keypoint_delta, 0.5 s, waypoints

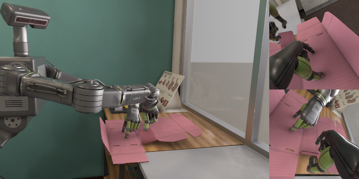R 60 366 1010, 1 100 1, 9 -1 100, 28, tips 16 17 107, 16 76 108, 7 43 74, -10 40 66, -22 39 59. L -41 427 1123, -29 95 -6, -23 -1 97, 45, tips 17 -6 125, 17 -88 125, 6 -44 73, -10 -41 65, -21 -40 58. Base. Camera 444, 0 17 98, 100 -2 0

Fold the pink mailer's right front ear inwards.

R433461430502504543537487531t500500500i500500500m500500500r500500500l500501500 L499511502498499505501500497t498503500i498498500m500500499l500500500 B500500500
